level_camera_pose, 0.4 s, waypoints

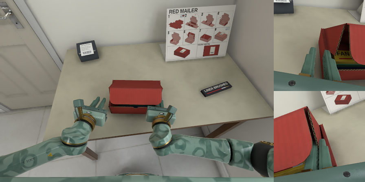R 101 519 322, 7 23 97, 99 9 -9, 2. L -157 501 301, 16 38 91, 98 5 -19, 16. Base. Head 0 55. Camera 618, 0 82 57, 100 0 0
R525630330507523597599509491002 L461625325516538591598505481016 B500500500 E500500

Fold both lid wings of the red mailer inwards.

R525630331507523597599509491000 L453623330534569564575521437011 E501500
